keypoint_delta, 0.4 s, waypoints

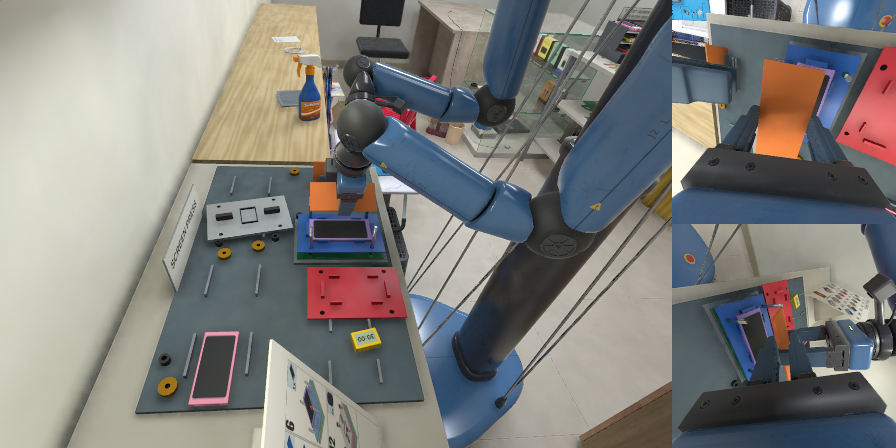R 83 409 642, 5 57 -82, 4 -82 -57, 18. L 45 446 578, -4 91 42, 6 42 -91, 66. Base. Camera 593, 4 68 74, 100 -6 0

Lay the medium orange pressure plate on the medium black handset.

R495486558488541552492555536 L495529549510487400510557404 B500500500
